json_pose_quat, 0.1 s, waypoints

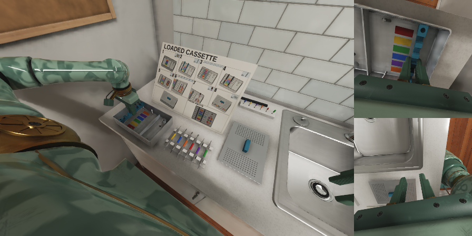R 363 -230 169, 0 0 -100, -99 -17 0, 30. L 335 441 41, 0 0 -100, 0 100 0, 11. Base. Head 34 50. Camera 129 43 463, 53 36 -77, 55 -83 0
{"right": {"position": [0.363, -0.230, 0.169], "rotation": [0.000, -0.764, 0.645, -0.002], "gripper": 0.030}, "left": {"position": [0.335, 0.441, 0.041], "rotation": [0.002, -0.002, -1.000, -0.002], "gripper": 0.011}, "base": [0.000, 0.000, 0.000], "head": [0.587, 0.874]}

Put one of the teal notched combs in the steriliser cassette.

{"right": {"position": [0.364, -0.230, 0.170], "rotation": [0.000, -0.767, 0.642, 0.000]}, "left": {"position": [0.335, 0.441, 0.036], "rotation": [0.003, 0.005, -1.000, -0.003], "gripper": 0.000}}
